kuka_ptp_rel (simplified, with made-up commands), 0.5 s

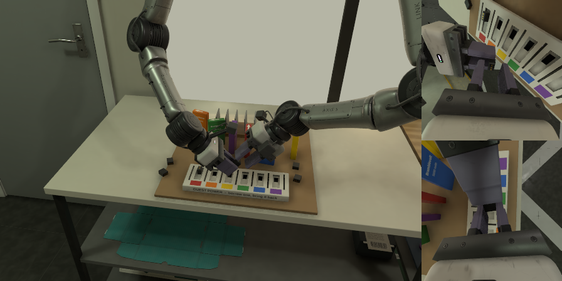R joints 14 23 -71 80 74 -54 -91, 206 -14 94, -41 58 -71, 82 57 0, 19. L joints 22 30 -108 99 -36 -41 -14, 185 19 123, 41 -58 -71, -40 58 -71, 29. Torso joints 650. Base. Camera 887 405 692, -69 -49 -54, -57 82 -1

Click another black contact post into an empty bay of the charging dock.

R: GRIP(0.0)
L: PTP_REL {A1 -0.11, A2 -1.15, A3 0.52, A4 -2.10, A5 0.01, A6 1.35, A7 0.74}
